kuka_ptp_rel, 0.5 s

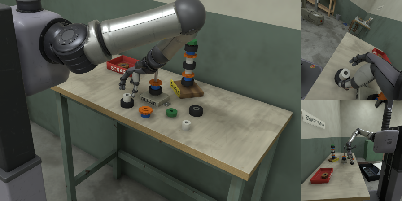R joints 125 49 29 118 -26 -33 -59, 354 -79 861, -33 8 -94, 25 97 0, 57, tips 13 4 105, 20 74 105, 5 74 105, -8 34 55. Torso joints 743. Base. Camera -429 -761 1396, 70 52 -48, 61 -79 4

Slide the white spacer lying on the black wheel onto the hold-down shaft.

PTP_REL {A1 -4.90, A2 -0.64, A3 0.84, A4 -1.77, A5 -0.26, A6 2.13, A7 -2.31}
GRIP(43.6)
SET_thumb({thumb_x 0.0, thumb_y 7.2, thumb_z 0.0})
SET_index({index_x 0.1, index_y -8.0, index_z 0.1})
SET_middle({middle_x 0.0, middle_y -8.1, middle_z 0.0})
